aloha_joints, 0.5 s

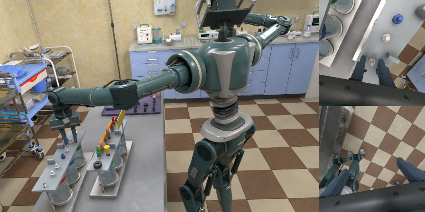R joints 30 108 -6 125 -63 100 -148, 281 -386 340, 0 0 -100, 0 -100 0, 110. L joints 73 103 -83 79 -85 82 -48, 266 676 163, -1 1 -100, 41 91 0, 28. Torso joints 481. Base. Camera -626 875 731, 71 -54 -46, -63 -78 -5
[1.275, 1.791, -1.442, 1.375, -1.486, 1.431, -0.836, 0.25, 0.518, 1.881, -0.112, 2.179, -1.100, 1.748, -2.589, 1.00, 0.481, 0.000, 0.000, 0.000]

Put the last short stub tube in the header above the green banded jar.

[1.327, 1.788, -1.336, 1.589, -1.527, 1.572, -0.611, 0.25, 0.514, 1.881, -0.106, 2.178, -1.098, 1.750, -2.589, 1.00, 0.480, 0.000, 0.000, 0.000]
